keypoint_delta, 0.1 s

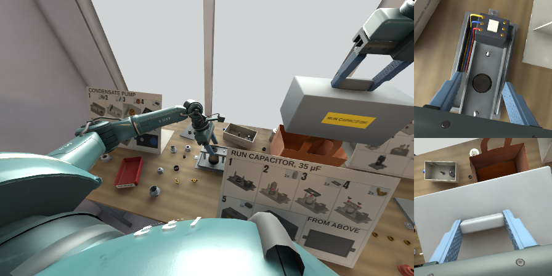R 330 125 307, 7 95 29, 97 0 -24, 59. L 30 468 421, 40 91 -10, -24 0 -97, 62. Base. Head 21 44. Camera 1418, 0 69 72, 100 0 0

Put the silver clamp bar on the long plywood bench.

R500499500509500497490500502 L500503500500500500500500500 B500500500
